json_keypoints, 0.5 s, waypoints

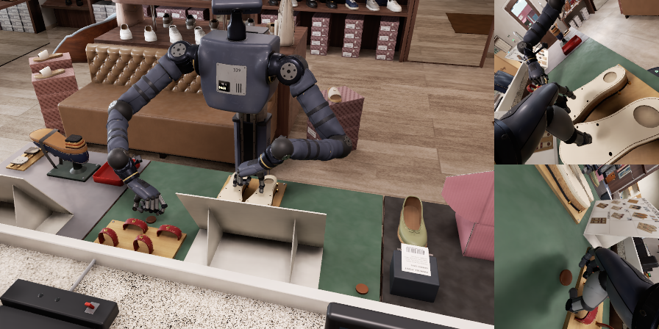R 589 -130 30, 29 3 -96, -8 100 1, 30, tips 16 16 107, 16 78 108, 6 44 74, -10 41 66, -21 39 60. L 399 167 91, 1 -9 -100, -7 99 -9, 56, tips 15 1 125, 15 -95 125, 6 -44 74, -10 -40 66, -22 -39 59. Camera 1548 598 988, -78 -30 -55, -34 94 -1
{"right": {"points": [553.8, -133.8, 144.9, 590.6, -154.9, 29.9, 586.4, -105.2, 30.3], "thumb": [15.6, 15.9, 107.5], "index": [15.9, 77.9, 107.9], "middle": [6.4, 43.8, 73.9], "ring": [-9.9, 40.6, 66.1], "little": [-20.9, 39.1, 59.8]}, "left": {"points": [397.9, 177.2, 210.8, 396.1, 204.5, 88.0, 401.6, 129.3, 94.5], "thumb": [15.3, 1.3, 124.5], "index": [15.1, -95.2, 125.4], "middle": [6.1, -43.5, 74.2], "ring": [-9.8, -40.4, 65.6], "little": [-21.6, -38.8, 59.2]}}

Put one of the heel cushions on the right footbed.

{"right": {"points": [554.3, -134.5, 113.9, 590.7, -150.3, -1.1, 587.3, -111.0, -0.8], "thumb": [16.2, 22.7, 106.8], "index": [16.8, 68.2, 107.9], "middle": [6.4, 43.8, 74.0], "ring": [-9.9, 40.7, 66.3], "little": [-20.6, 39.1, 60.0]}, "left": {"points": [398.1, 177.1, 211.3, 396.4, 204.6, 88.4, 401.8, 128.7, 95.1], "thumb": [14.7, 1.6, 124.6], "index": [15.1, -95.4, 125.4], "middle": [6.2, -43.6, 73.8], "ring": [-9.9, -40.4, 65.4], "little": [-21.2, -38.9, 58.6]}}
